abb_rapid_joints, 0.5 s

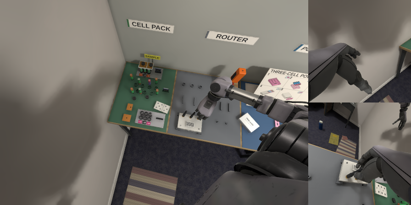R joints -28 50 102 83 -78 -109, 199 -414 130, 2 0 -100, -30 95 0, 14, tips 15 32 125, 22 61 126, 5 61 125, -11 40 66, -27 38 60. L joints -63 8 141 -16 -35 49, 196 293 269, 22 -20 -96, -89 -45 -11, 96, tips 15 12 123, 26 -105 124, 5 -106 125, -16 -106 122, -40 -102 103. Torso joints 675. Base. Camera 202 -37 960, 27 -24 -93, -66 -75 0
T_ROB_R: MoveAbsJ [-28.1,49.9,102.4,83.4,-78.0,-108.7], vmax, fine, tool0;
T_ROB_R: g_MoveTo 13.8;
T_ROB_R: Set_thumb [14.9,32.2,124.8];
T_ROB_R: Set_index [21.6,60.7,125.6];
T_ROB_R: Set_middle [5.0,61.4,124.9];
T_ROB_R: Set_ring [-11.3,40.2,66.1];
T_ROB_R: Set_little [-27.1,37.9,59.7];
T_ROB_L: MoveAbsJ [-63.1,7.7,141.2,-15.6,-34.7,49.0], vmax, fine, tool0;
T_ROB_L: g_MoveTo 96.0;
T_ROB_L: Set_thumb [15.0,12.0,123.1];
T_ROB_L: Set_index [25.9,-105.4,124.4];
T_ROB_L: Set_middle [5.0,-106.2,125.3];
T_ROB_L: Set_ring [-16.1,-106.3,121.7];
T_ROB_L: Set_little [-39.7,-102.0,103.2];
Set_torso [674.9];
Set_base [0.0,0.0,0.0];

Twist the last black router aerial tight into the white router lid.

T_ROB_R: MoveAbsJ [-20.7,42.4,100.8,72.3,-96.8,-121.4], vmax, fine, tool0;
T_ROB_R: g_MoveTo 2.1;
T_ROB_R: Set_thumb [15.0,35.7,124.0];
T_ROB_R: Set_index [21.2,54.0,124.8];
T_ROB_R: Set_middle [5.0,51.6,124.7];
T_ROB_R: Set_ring [-11.4,40.2,66.2];
T_ROB_R: Set_little [-27.1,37.9,59.8];
T_ROB_L: MoveAbsJ [-63.1,7.9,141.2,-15.5,-34.7,49.2], vmax, fine, tool0;
Set_base [-0.1,0.0,0.0];
